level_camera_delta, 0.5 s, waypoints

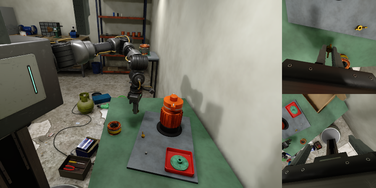R -119 18 217, 0 100 0, -39 0 -92, 110. L -10 487 741, 0 100 -1, -24 -1 -97, 17. Base. Camera 1372, 2 45 89, 100 -4 0

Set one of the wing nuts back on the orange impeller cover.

R500500500 L526383488500489500483 B500500500
